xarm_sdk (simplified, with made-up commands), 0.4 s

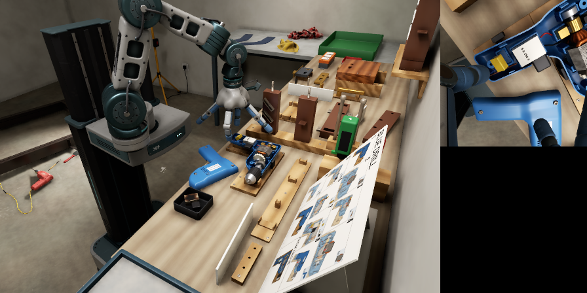R 358 182 107, 1 -1 -100, 36 -93 1, 84, tips 0 -52 157, 124 0 138, 0 51 158, -124 0 138. Base. Camera 884 -538 624, -53 65 -55, 79 61 -3
arm.set_servo_cartesian([357.9, 182.1, 106.8, 179.3, -0.3, 21.4])
arm.set_gripper_position(446)
arm.move_thumb(0.0, -51.6, 157.3)
arm.move_index(123.8, 0.0, 138.4)
arm.move_middle(0.0, 51.5, 157.5)
arm.move_ring(-124.1, 0.0, 138.0)
base.move(0.0, 0.0, 0.0)

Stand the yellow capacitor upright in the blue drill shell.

arm.set_servo_cartesian([353.5, 221.7, 105.3, 180.1, -0.1, 7.9])
arm.set_gripper_position(447)
arm.move_index(123.1, 0.0, 139.0)
arm.move_middle(0.0, 51.6, 157.6)
arm.move_ring(-124.1, 0.0, 138.2)
base.move(-0.2, 0.0, 0.0)
